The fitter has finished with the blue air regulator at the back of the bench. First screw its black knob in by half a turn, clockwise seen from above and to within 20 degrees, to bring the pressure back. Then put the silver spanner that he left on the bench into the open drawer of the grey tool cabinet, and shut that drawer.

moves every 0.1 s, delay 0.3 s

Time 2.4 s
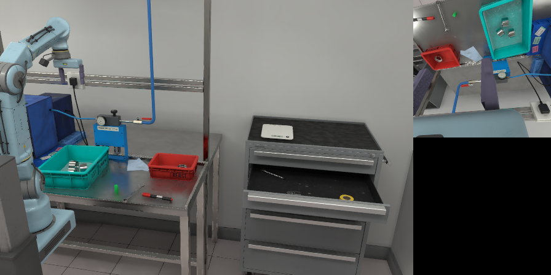C521 R359584613500600499402500518072e341563539

hold
R502504507501496500500
R505511517502489501500
R508518527502483501500
R509521531503479501500
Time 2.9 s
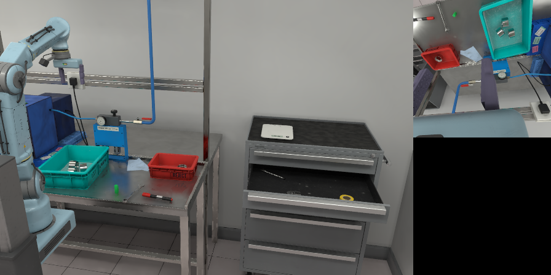C521 R359584613500600500401500517072e341563539

R509522533504478502500
R510522534504478502500
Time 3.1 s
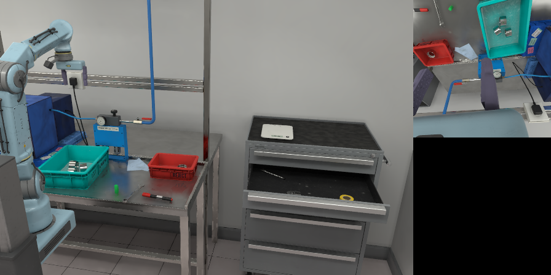C521 R360588618499600501400499506072e341563542

R510522535503478501500
R510521534504478501500
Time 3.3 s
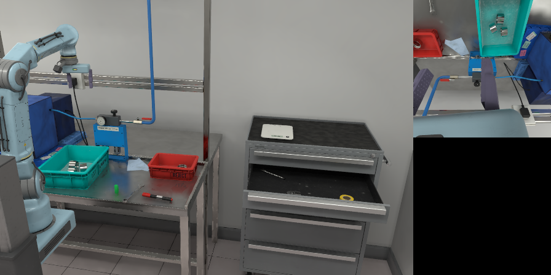C521 R362592625497600503401497490072e340563547

R510521533504478502500
R510522533504478502500
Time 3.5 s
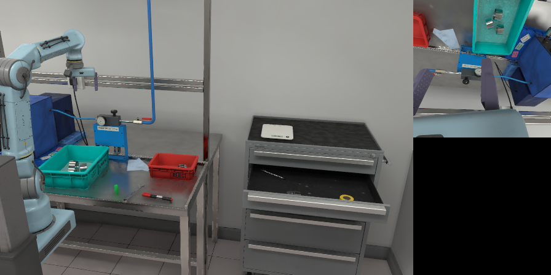C521 R365597633495600505404496473072e339563553

R510523534504478501500
R510522534504477501500
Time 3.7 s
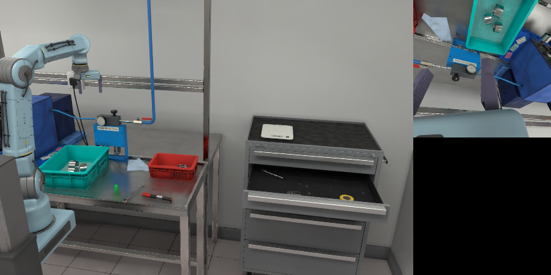C521 R367602640492600506410496457072e338563561

R509521534504477501500
R509522533503478502500
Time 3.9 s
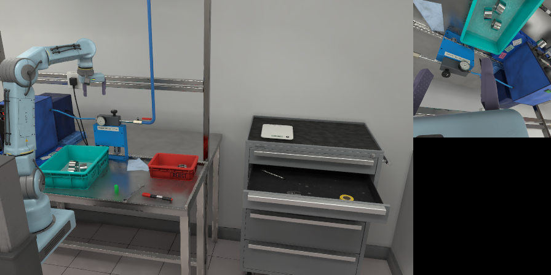C521 R370607647490599508418496442072e338565569

R509522533503478502500
R510523534504478502500
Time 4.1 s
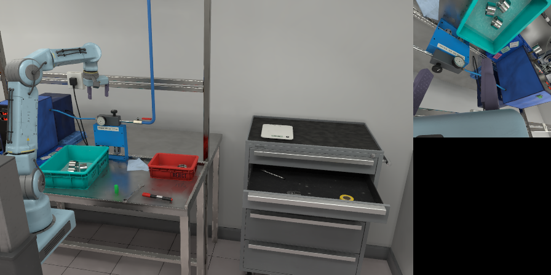C521 R372612655487599508430497429072e338566577

R510523534504478501500
R510522534504478501500
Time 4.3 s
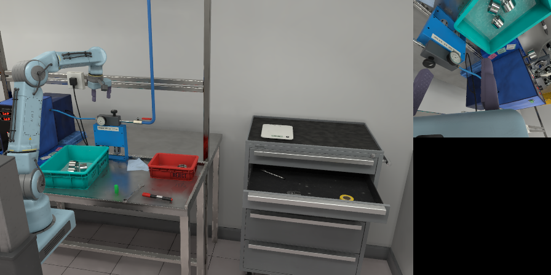C521 R374617662484598508443498418072e340569585

R509522534503477502500
R509521533503478502500
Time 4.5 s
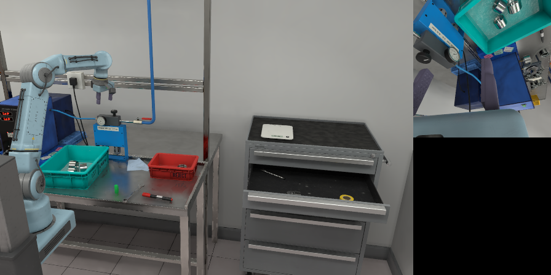C521 R376622669482598508457500410072e342573593

R509520534504478502500
R508519534504478502500e519532534
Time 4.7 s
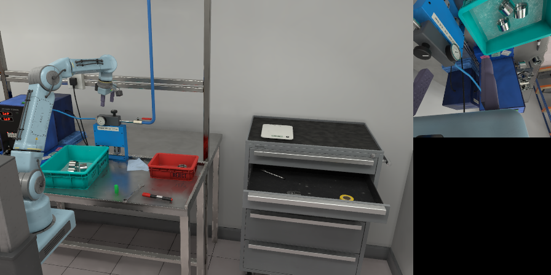C521 R378627677479598507474502403072e346577601

R507517530503481501500e518531530
R504513522502486501500e518525520
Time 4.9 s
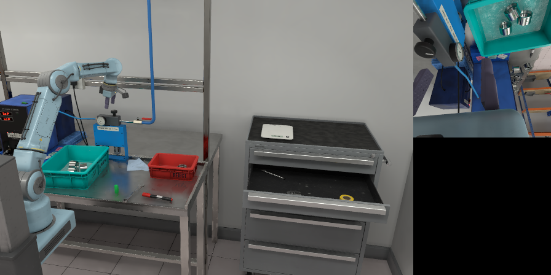C521 R381631684477597506490504401072e351583608

R504507512501492501500e514516511
R502503506
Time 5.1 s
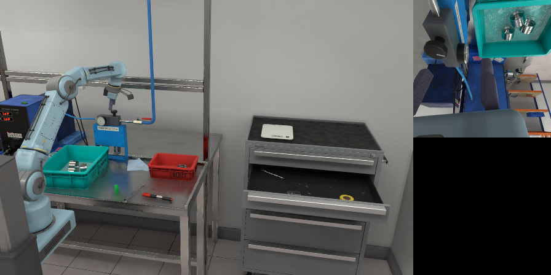C521 R383636691474597505507507400072e355590616

hold
R499499499501500500500
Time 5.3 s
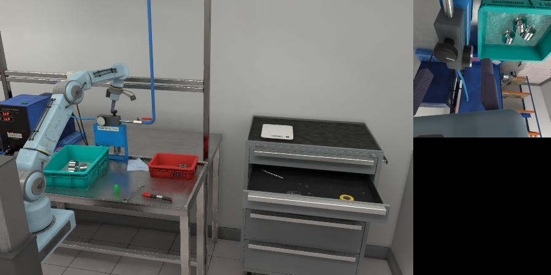C521 R384638695473596504516508402072e360596621

hold
R500500500
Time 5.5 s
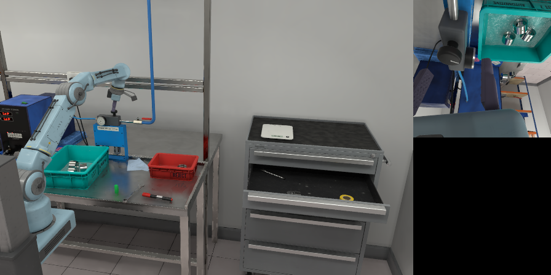C521 R384638696473596503517508402072e361597622

R500500501500500500494
R499504504
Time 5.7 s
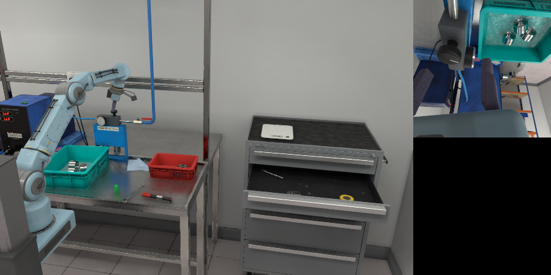C521 R384638696473596504517509402072e361597622

R498510508500500500488
R497515512
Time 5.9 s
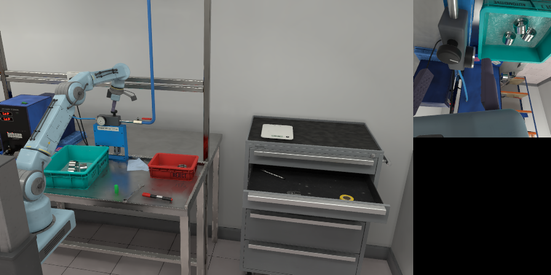C521 R384638696473596504517509402072e361597621

R496516513500500500483
R496511512
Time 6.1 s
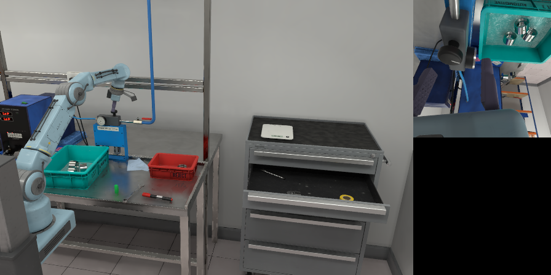C521 R384639697473596504517509402064e361598622

R497506511500500500460
R499502508500500500460
